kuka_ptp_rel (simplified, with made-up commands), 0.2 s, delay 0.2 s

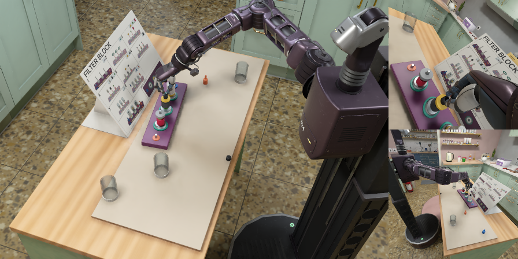R joints 104 78 -120 102 -110 41 -148, 483 -384 132, 0 0 -100, 100 5 0, 5, tips 12 31 105, 20 47 107, 5 49 105, -8 34 53, -18 34 48. Torso joints 684. Base. Camera 562 749 1168, -11 -67 -74, -99 13 4

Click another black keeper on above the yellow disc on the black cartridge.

GRIP(24.9)
SET_index({index_x -0.8, index_y -0.8, index_z -1.1})
SET_little({little_x -0.1, little_y -0.1, little_z 1.0})
